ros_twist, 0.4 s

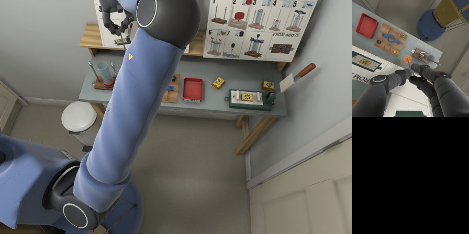R 683 38 1158, -8 3 -100, -70 71 8, 0, tips 0 -8 176, 15 10 178, -15 6 176. Base. Camera 115 -495 1856, 40 19 -90, 44 -90 1

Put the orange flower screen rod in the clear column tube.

twist: {linear: {x: -0.097, y: 0.145, z: 0.087}, angular: {x: 0.01, y: 0.00, z: -0.07}}
gripper: {position: 0.001}
thumb: {thumb_x: 0.000, thumb_y: 0.000, thumb_z: 0.000}
index: {index_x: 0.000, index_y: 0.000, index_z: 0.000}
middle: {middle_x: 0.000, middle_y: 0.000, middle_z: 0.000}
cmd_vel: {linear: {x: 0.000, y: 0.000}, angular: {z: 0.000}}
